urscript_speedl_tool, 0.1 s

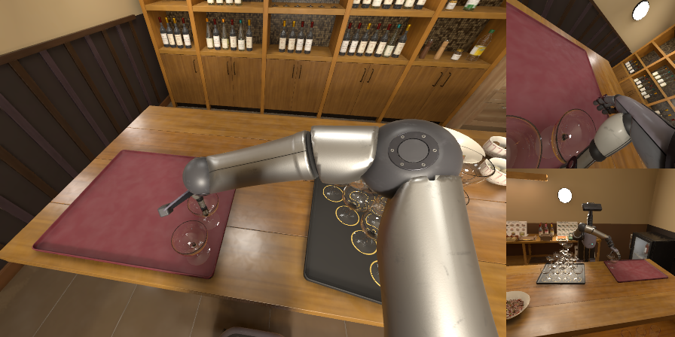R -150 441 312, 0 100 0, -49 0 87, 81, tips 13 -19 99, 18 97 99, 3 97 101, -11 98 98. Base. Camera 1500, 0 72 69, 100 0 0

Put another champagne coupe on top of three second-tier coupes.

speedl(in_tool([-0.001, -0.003, 0.069, 0.00, 0.00, 0.00]), a=5)
rq_move(0)
set_thumb([0.000, 0.000, 0.000])
set_index([0.000, 0.000, 0.000])
set_middle([0.000, 0.000, 0.000])
set_ring([0.000, 0.000, 0.000])
set_base([0.000, 0.000, 0.00])
